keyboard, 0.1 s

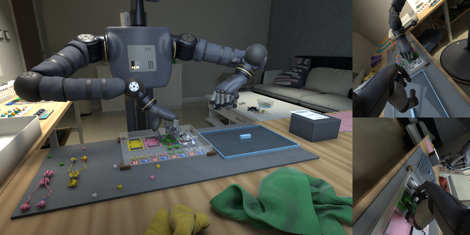R -32 312 701, 9 94 -33, 96 0 28, 3, tips 18 34 106, 18 58 108, 6 44 66, -10 42 59, -21 41 53. L 171 219 754, 0 100 0, 95 0 31, 11, tips 17 -28 107, 17 -65 108, 7 -44 74, -10 -40 66, -21 -39 59. Base. Camera 324, -1 30 95, 100 2 0

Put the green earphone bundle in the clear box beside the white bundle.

R> x2 thumb 0 -1 1 index 0 1 1 L> x1
